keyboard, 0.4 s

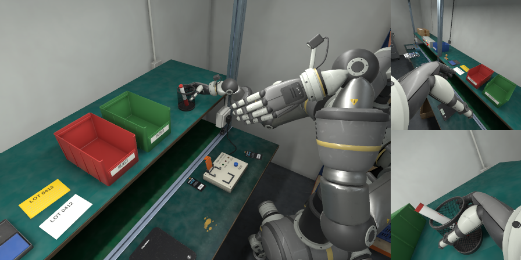R -40 590 974, -84 32 -45, -47 0 88, 81, tips 13 -11 103, 18 89 104, 3 83 105, -10 83 103, -24 80 90. L 129 302 471, -46 65 61, 80 0 60, 81, tips 13 10 103, 18 -89 104, 3 -89 105, -11 -90 102, -24 -88 86. Camera 1006, 0 64 77, 100 -1 0

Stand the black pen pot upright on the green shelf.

R> d14 r11 w7 thumb 0 -8 -5 index 0 10 -7 middle 0 11 -3 ring 0 11 -3 little 0 8 -5
